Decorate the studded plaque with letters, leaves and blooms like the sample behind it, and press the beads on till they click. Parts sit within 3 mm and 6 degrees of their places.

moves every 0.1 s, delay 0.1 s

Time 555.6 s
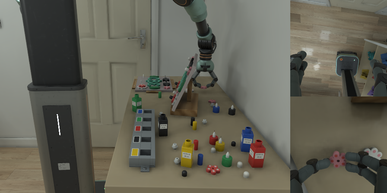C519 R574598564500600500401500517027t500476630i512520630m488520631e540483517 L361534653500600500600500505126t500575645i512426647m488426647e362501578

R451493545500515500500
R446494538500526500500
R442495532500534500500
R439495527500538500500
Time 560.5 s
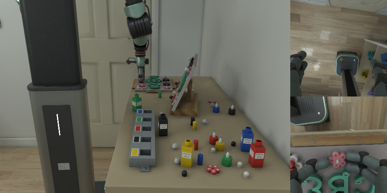C519 R494601599502600498502502600030t500474630i512521631m488521631e494518525 L361534653500600500600500505126t500575645i512426647m488426647e362501578

Rt500498500
hold
R500495498
R500490498t500501500
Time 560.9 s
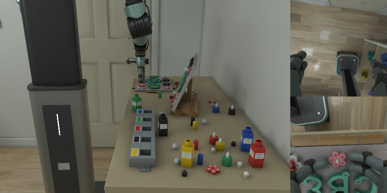C519 R494601599502600498502502600038t500472630i512526631m488526631e494518525 L361534653500600500600500505126t500575645i512426647m488426647e362501578

R506486497
R514484496
R527485492
R539486489
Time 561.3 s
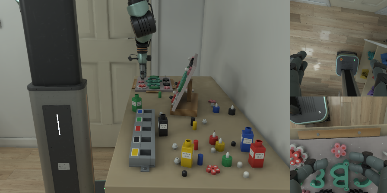C519 R498595598502600498502502600037t500472630i512527631m488526631e498516523 L361534653500600500600500505126t500575645i512426647m488426647e362501578

R550488486
R556490483501500501500
R559493480
R558495478 L499499499
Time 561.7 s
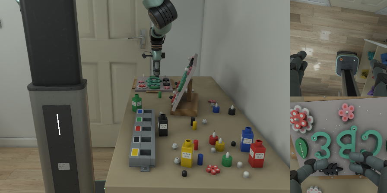C519 R520591592501600498502502600037t500472630i512527631m488526631e518506519 L361534653500600500600500505126t500575645i512426647m488426647e362501578

R557498476501500501500
R556500474
R552505469501502500500
R547509466501503500500
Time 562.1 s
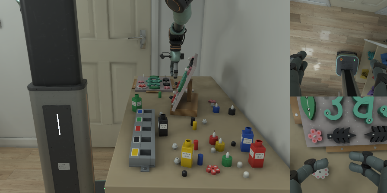C519 R543591582500600499502501600037t500473630i512527631m488526631e535490517 L361534653500600500600500505126t500575645i512426647m488426647e362501578

R536513466501505500500
R524514471500507500500
R512513478500507500500
R504510487500505499500
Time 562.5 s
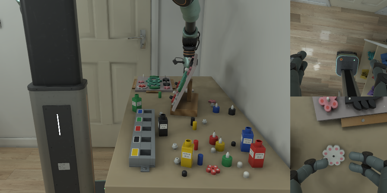C519 R557597570499600500511500599037t500473630i512527631m488526631e539484514 L361534653500600500600500505126t500575645i512426647m488426647e362501578

R500505494
hold
R500499500500500500500
hold
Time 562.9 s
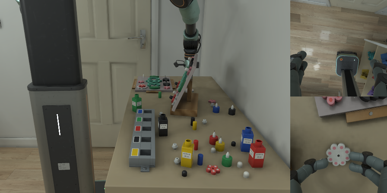C519 R558599568500600500514500599037t500473630i512527631m488526631e538485514 L361534653500600500600500505126t500575645i512426647m488426647e362501578

R499499499
hold
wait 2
R498498499
hold
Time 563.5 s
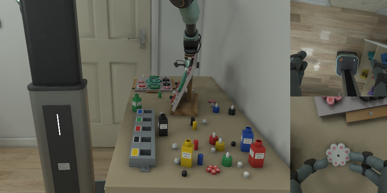C519 R558599568500600500514500599037t500473630i512527631m488526631e538485514 L361534653500600500600500505126t500575645i512426647m488426647e362501578

hold
hold
Rt500493502i500508503m500508503
Rt500492503
hold
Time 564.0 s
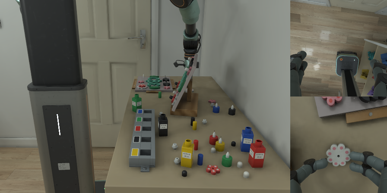C519 R558599568500600500514500599043t500470631i512530633m488530632e538485513 L361534653500600500600500505126t500575645i512426647m488426647e362501578

Rm500503501
R500501499500499500500
R501505499500497500500
R500508499500497500500
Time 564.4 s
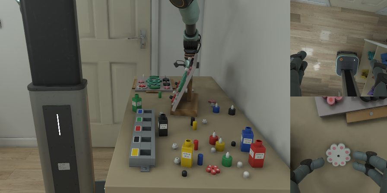C519 R558599568500600500513500599053t500465633i512534634m488534634e538485514 L361534653500600500600500505126t500575645i512426647m488426647e362501578

R499510499
R499509499
R499507499
R499503499
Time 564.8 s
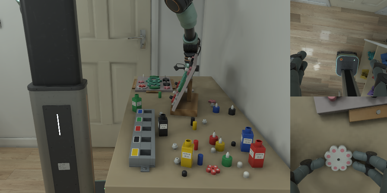C519 R558604568500600500511500599053t500465633i512534634m488534634e534490515 L361534653500600500600500505126t500575645i512426647m488426647e362501578

R499501499
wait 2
Rt500503498i500496497m500496497
Rt500506497i500495497m500495497
Rt500505497
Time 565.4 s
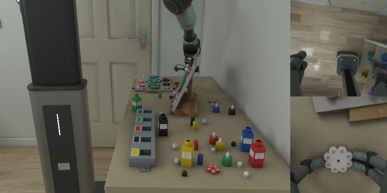C519 R558604568500600500511500599052t500465632i512534634m488534634e533491515 L361534653500600500600500505126t500575645i512426647m488426647e362501578

Rt500498501i500501500m500501500
Rt500500501i500499500m500500501
Rt500502501m500499500
R499498499t500503500i500498500
R500495499t500503499i500498499m500498499
R499490500
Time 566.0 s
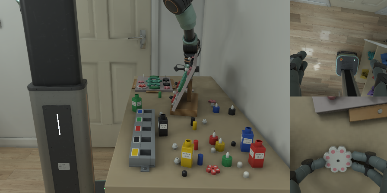C519 R558604568500600500511500599047t500467632i512532632m488531632e534491515 L361534653500600500600500505126t500575645i512426647m488426647e362501578

R496487503m500498499
R492485509t500503498i500497498m500497498
R485485520
R478485530500501500500t500504497m500496498
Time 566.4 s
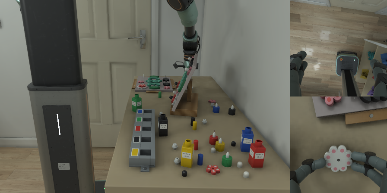C519 R556599571500600500511500599046t500468631i512531631m488531631e536488515 L361534653500600500600500505126t500575645i512426647m488426647e362501578

R469485539500504500500t500505497i500496499
R462485543500507500500
R457487545500510500500
R455490544500510500500
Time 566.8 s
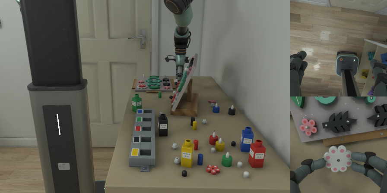C519 R545594585500600500516500599046t500468630i512531630m488531631e533492519 L361534653500600500600500505126t500575645i512426647m488426647e362501578

R453492543500510500500
R451493541501510500500
R450495540501510500500
R450497538500509500500
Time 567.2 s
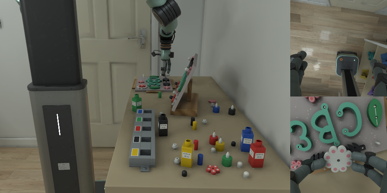C519 R526591603500600500530500595046t500468630i512531631m488531631e521505528 L361534653500600500600500505126t500575645i512426647m488426647e362501578

R450499536500507500500
R453500532500505500500
R460501526500503500500
R470502519
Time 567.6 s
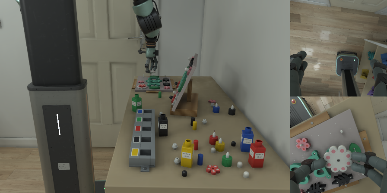C519 R506591619500600500540500592046t500468630i512531631m488531631e503515541 L361534653500600500600500505126t500575645i512426647m488426647e362501578

R482505511
R492507504501500500500
hold
R499501498
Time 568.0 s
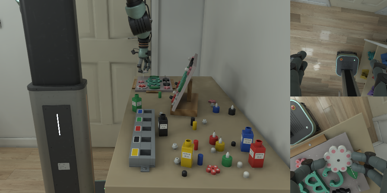C519 R498593625500600500541500591046t500468630i512531631m488531631e494516547 L361534653500600500600500505126t500575645i512426647m488426647e362501578

hold
hold
R500500499502501500500
R500502498504502500500
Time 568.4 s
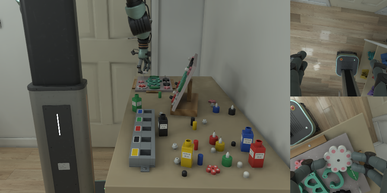C519 R498594625500600500541500591046t500468630i512531631m488531631e494516547 L361534653500600500600500505126t500575645i512426647m488426647e362501578

R500503498
R500502498
R499502499
R499502499
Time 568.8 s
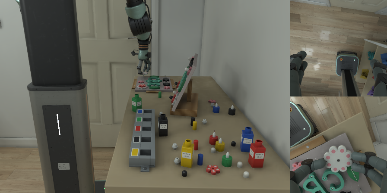C519 R498595624500600504543497590046t500468630i512531631m488531631e494517545 L361534653500600500600500505126t500575645i512426647m488426647e362501578

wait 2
R500499499
hold
R500500499
R499503499
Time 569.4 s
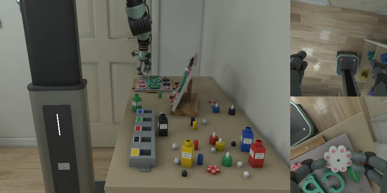C519 R498596624500600504543497590046t500468630i512531631m488531631e494517545 L361534653500600500600500505126t500575645i512426647m488426647e362501578

R499508499
R499511499
R500510499
R500506499
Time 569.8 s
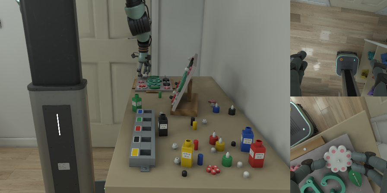C519 R498599624500600504543497590046t500468630i512531631m488531631e493517546 L361534653500600500600500505126t500575645i512426647m488426647e362501578

R500503499
hold
hold
hold
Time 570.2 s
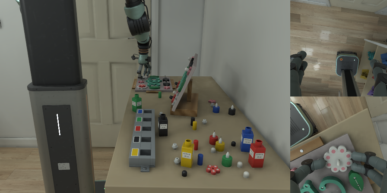C519 R498601624500600504543497590046t500468630i512531631m488531631e493517547 L361534653500600500600500505126t500575645i512426647m488426647e362501578

R499498499t500503499i500498499m500498499
Rt500499500i500499500m500499500
Rt500498502i500502500m500502500
Rt500497504i500503503m500503503
Rt500499502i500505504m500505504
R500498499t500499501m500503504
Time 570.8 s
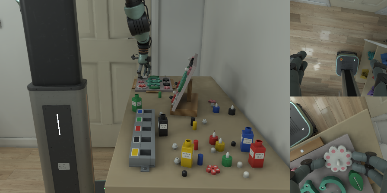C519 R498601624500600504543497590051t500465633i512533632m488533632e493517547 L361534653500600500600500505126t500575645i512426647m488426647e362501578

R500495499
R500491499i500500501
R502487497
R507485495t500499501
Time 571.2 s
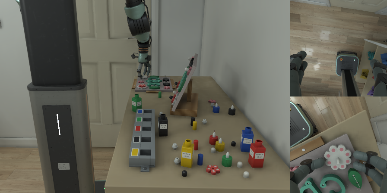C519 R498599624500600504543497590054t500465633i512535635m488535635e493517546 L361534653500600500600500505126t500575645i512426647m488426647e362501578

R517487490
R526490484
R538492476
R547492470
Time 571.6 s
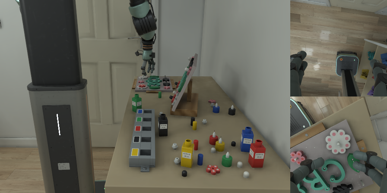C519 R506594620500600504543497590054t500464634i512535635m488535635e500516542 L361534653500600500600500505126t500575645i512426647m488426647e362501578

R551494467
R552495465499500500500
R552496464
R551496463
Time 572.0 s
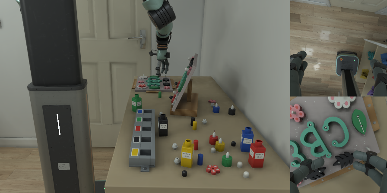C519 R530592604500600503543497590054t500464634i512535635m488535635e522504529 L361534653500600500600500505126t500575645i512426647m488426647e362501578

R550497461499502500500
R549498460499505500500
R548498459499509500500
R547499457500514500500
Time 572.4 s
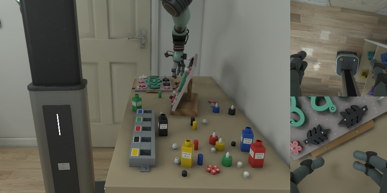C519 R548592590500600502547499588054t500464634i512535635m488535635e533494523 L361534653500600500600500505126t500575645i512426647m488426647e362501578

R544499454500518500500
R541500452499521500500
R538501449499523500500
R532502447499523500500
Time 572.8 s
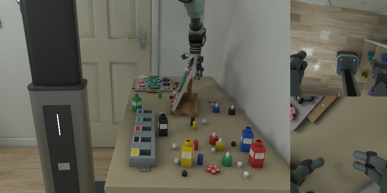C519 R567592571500600501569499573054t500464634i512535635m488535635e542480518 L361534653500600500600500505126t500575645i512426647m488426647e362501578

R527503443499519500500
R522504439500514500500
R515506439500507500500
R509507440
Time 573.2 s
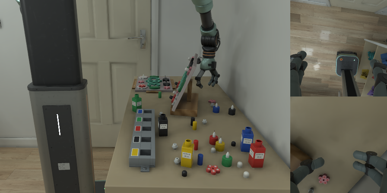C519 R578594547500600501584500554054t500464634i512535635m488535635e544473512 L361534653500600500600500505126t500575645i512426647m488426647e362501578

R502507449
R498507457
R497506472
R497505483
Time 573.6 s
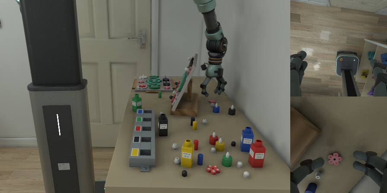C519 R579598527500600500585500553054t500464634i512535635m488535635e542472504 L361534653500600500600500505126t500575645i512426647m488426647e362501578

R498502493
hold
R499499500
hold
